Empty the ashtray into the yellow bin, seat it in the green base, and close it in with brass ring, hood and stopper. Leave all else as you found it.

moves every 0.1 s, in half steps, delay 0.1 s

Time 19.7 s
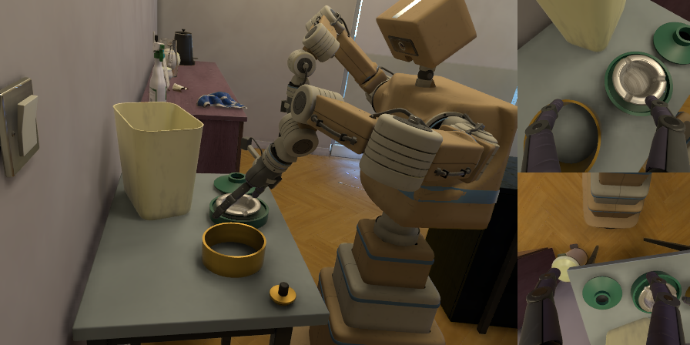C523 R528591517500600500498500400126t500426646i500574647e549509567 L495604450456584532559500581125t500571646i500429647e553542380

L500496416498488500500
L501504443498492500500
L500508467498496500500
hold
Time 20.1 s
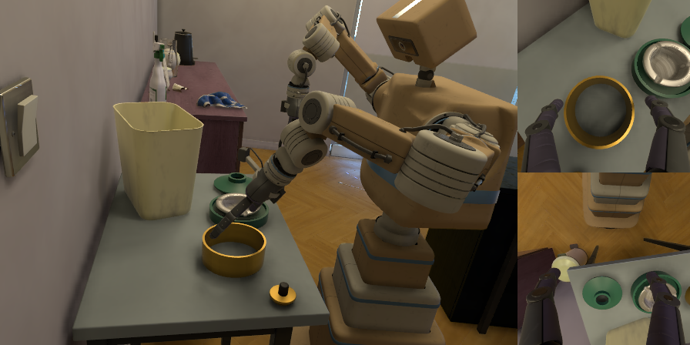C523 R528591517500600500498500400126t500426646i500574647e549509567 L494604429455585528552500585125t500571646i500429647e562544371

L502498498
hold
hold
L502498502
Lt500505498i500495498
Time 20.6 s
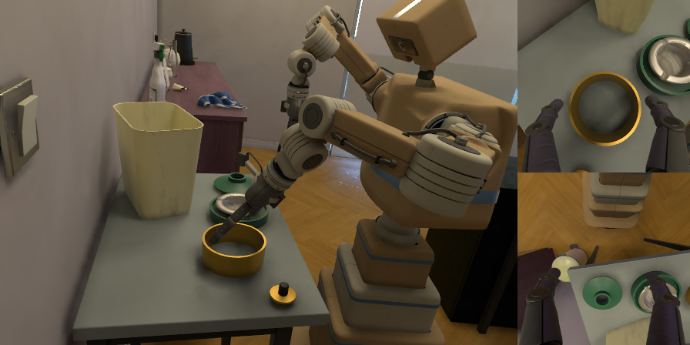C523 R528591517500600500498500400126t500426646i500574647e549509567 L494605427455585527552500586125t500571646i500429647e563545370

Lt500515492i500484493
Lt500525485i500474486
Lt500525483i500473484
Lt500517487i500481487
hold
